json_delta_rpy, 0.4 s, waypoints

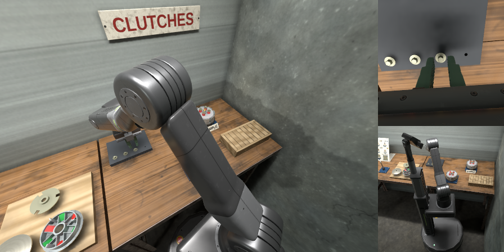R -55 574 915, 0 1 -100, 98 -19 0, 21. Base. Head 50 45. Camera -119 65 1476, 46 54 -71, 77 -64 0

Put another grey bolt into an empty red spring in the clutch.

{"arm": {"position": {"x": -1.8, "y": -5.5, "z": -22.1}, "rotation": {"roll": 0.0, "pitch": 0.0, "yaw": 0.3}}}
